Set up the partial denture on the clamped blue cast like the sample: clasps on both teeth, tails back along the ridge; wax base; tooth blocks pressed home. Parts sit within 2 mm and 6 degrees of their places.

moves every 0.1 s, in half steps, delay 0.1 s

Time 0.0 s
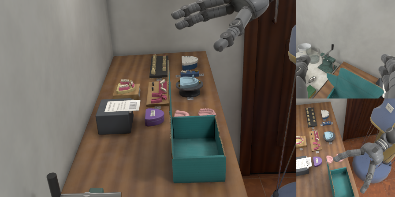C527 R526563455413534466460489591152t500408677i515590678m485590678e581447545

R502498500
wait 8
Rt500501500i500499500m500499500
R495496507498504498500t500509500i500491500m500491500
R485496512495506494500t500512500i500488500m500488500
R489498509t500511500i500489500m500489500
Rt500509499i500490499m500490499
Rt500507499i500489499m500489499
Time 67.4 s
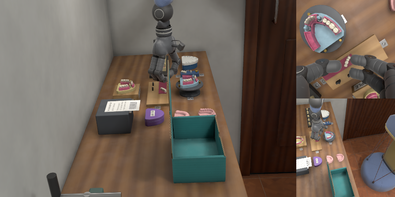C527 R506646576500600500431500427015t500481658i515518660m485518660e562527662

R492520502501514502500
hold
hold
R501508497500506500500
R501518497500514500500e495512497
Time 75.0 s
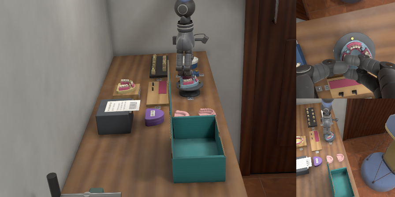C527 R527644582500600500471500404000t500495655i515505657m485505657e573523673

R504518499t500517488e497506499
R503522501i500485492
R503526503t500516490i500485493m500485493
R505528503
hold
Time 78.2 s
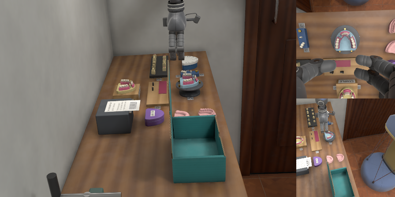C527 R519622576500600500487500401037t500470659i515529661m485529660e572511667

hold
hold
hold
R515498508501506502500t500501500i500498500m500498500
R528502516503512501500t500504500i500494500m500495500
R535522524502516499500m500495500e517518528
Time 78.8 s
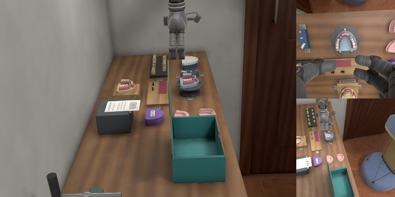C527 R522622578500600501482500402032t500471659i515526660m485526660e574512669

R535546522500516500500t500504500i500494500m500495500e515526527
R526564515500512500500t500503500i500494500m500495500
R515570508500508500500t500503500i500494500m500495500
R508556504t500503500i500494500m500495500
R507536502t500504500i500494500m500495500
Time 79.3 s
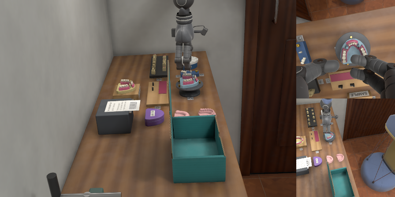C527 R527637582500600501473501404020t500476659i515518661m485520660e574518673

R506516500t500504500i500494500m500495500
R504502499t500504500i500494500m500495500
Rt500504500i500494500m500495500
Rt500505500i500494500m500495500
Rt500505500m500495500
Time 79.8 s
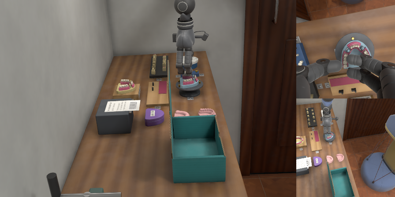C527 R528641582500600500473500404007t500482659i515510661m485513660e574521673

Rt500505500m500495500
Rt500505499
R501498497t500505499
R501506497500502500500t500502499i500500499
R501514497t500505497i500495497m500495497
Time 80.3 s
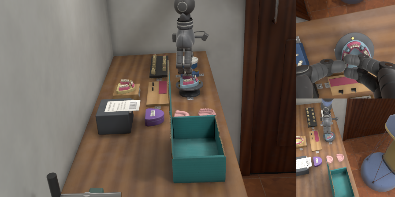C527 R527641582500600500473500404000t500489658i515506661m485507660e574521673

R502516499t500513491i500489493m500488493e495510497
R504516499t500520485i500483488m500482488e498504501
R504516499t500520485i500483489m500483489e499508503
R504520501t500518487
R505524503
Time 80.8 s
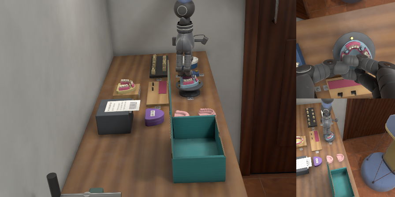C527 R527644582500600500472500404000t500495653i515502655m485502656e572522672

R505528503t500516489i500485492
R506532504
R506536504t500516490
R506536506i500486494m500486493
R506536506t500515492m500486494
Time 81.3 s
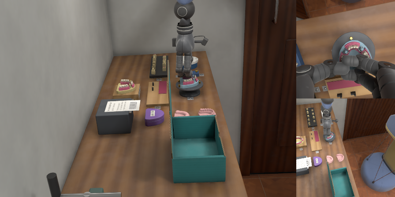C527 R527645581500600500472500404000t500496651i515502653m485502654e572523672

hold
R506534506
R506524506
R506514506
R506500506
R506486504
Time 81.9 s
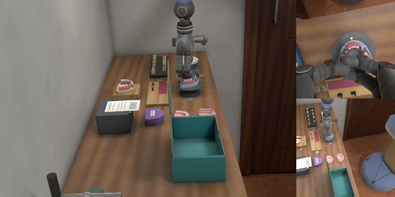C527 R527644582500600501472501404000t500496653i515502655m485502656e572523672

R507480502t500516489i500485492m500485491
R506476498t500512492i500489494m500489494e508488504
R505480496t500509495i500492496m500492496
Rt500510494
Rt500508495i500494496m500494496
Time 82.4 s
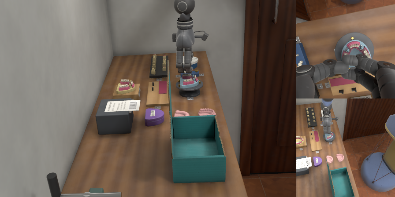C527 R527640582500600500472500404000t500495655i515502658m485502658e574520673

Rt500505497i500496498m500496498
hold
Rm500495497
Rt500503498i500497498m500498498
Rt500501499i500499499m500499499
Rt500500499i500500499m500500499
R501492497t500499500i500502500m500501500
R501480497t500491501i500510501m500510501
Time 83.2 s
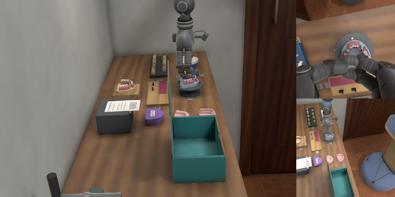C527 R527640582500600500472500404000t500493656i515504658m485504658e574520673

R496464495500498500500t500481503i500521502m500521502
R487448487500492500500t500476504i500524502m500521501
R479440480500486500500m500518501
R471440476500484500500t500491501e492464475
R471450476500484500500t500498499i500503500e489468472
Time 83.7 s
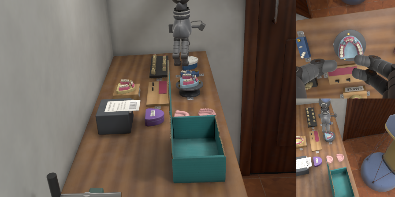C527 R524629579500600500479500402034t500470660i515527660m485526660e574516671

R477460480500486500500
R487476487500492500500
Rt500501500m500499500
R501496497i500499500
Rt500501500
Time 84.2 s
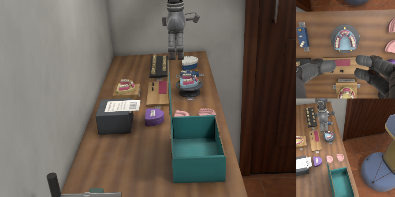C527 R519622576500600500487500401037t500470658i515529660m485529660e572510667

hold
hold
hold
hold
hold
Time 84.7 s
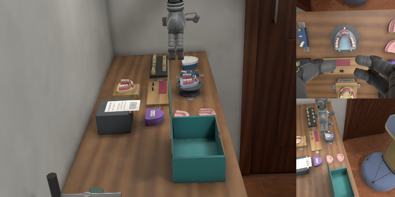C527 R519622576500600500487500401036t500470658i515528660m485528660e572510666

hold
hold
hold
hold
hold
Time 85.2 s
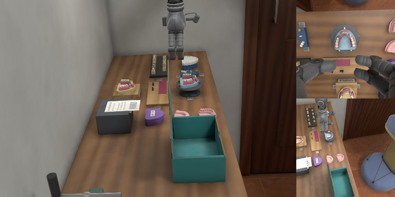C527 R519622576500600500487500401035t500470658i515528660m485528660e572510667

done
